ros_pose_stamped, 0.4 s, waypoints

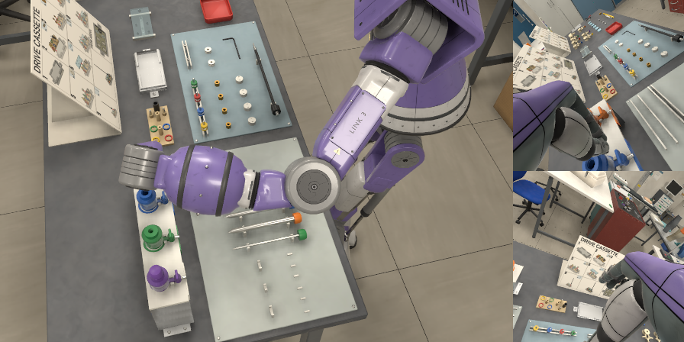R 355 3 480, 0 0 -100, 100 0 0, 96, tips 15 -12 123, 21 106 124, 4 106 125, -13 107 122. L 464 331 190, 0 0 -100, -34 94 0, 0, tips 14 -39 125, 17 -50 125, 6 -44 68, -10 -41 61. Base. Camera 191 944 1141, 6 -57 -82, -99 -11 0
right_pose: {position: {x: 0.3553, y: 0.0032, z: 0.4800}, orientation: {x: 0.707, y: 0.707, z: -0.001, w: 0.000}}
right_gripper: {position: 0.0960}
right_thumb: {thumb_x: 0.0149, thumb_y: -0.0121, thumb_z: 0.1231}
right_index: {index_x: 0.0211, index_y: 0.1056, index_z: 0.1242}
right_middle: {middle_x: 0.0039, middle_y: 0.1063, middle_z: 0.1253}
right_ring: {ring_x: -0.0125, ring_y: 0.1067, ring_z: 0.1216}
left_pose: {position: {x: 0.4641, y: 0.3311, z: 0.1900}, orientation: {x: -0.171, y: 0.985, z: -0.001, w: 0.001}}
left_gripper: {position: 0.0000}
left_thumb: {thumb_x: 0.0144, thumb_y: -0.0391, thumb_z: 0.1249}
left_index: {index_x: 0.0168, index_y: -0.0499, index_z: 0.1251}
left_middle: {middle_x: 0.0064, middle_y: -0.0440, middle_z: 0.0684}
left_ring: {ring_x: -0.0098, ring_y: -0.0412, ring_z: 0.0605}
base: {forward: 0.0000, left: 0.0000, turn_left: 0.000}

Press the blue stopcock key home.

right_pose: {position: {x: 0.3554, y: 0.0028, z: 0.4797}, orientation: {x: 0.707, y: 0.707, z: -0.001, w: 0.000}}
left_pose: {position: {x: 0.4596, y: 0.3405, z: 0.1577}, orientation: {x: -0.171, y: 0.985, z: 0.000, w: -0.001}}
left_thumb: {thumb_x: 0.0153, thumb_y: -0.0432, thumb_z: 0.1238}
left_index: {index_x: 0.0170, index_y: -0.0482, index_z: 0.1253}
left_middle: {middle_x: 0.0064, middle_y: -0.0440, middle_z: 0.0720}
left_ring: {ring_x: -0.0098, ring_y: -0.0405, ring_z: 0.0642}
base: {forward: 0.0002, left: 0.0000, turn_left: 0.000}
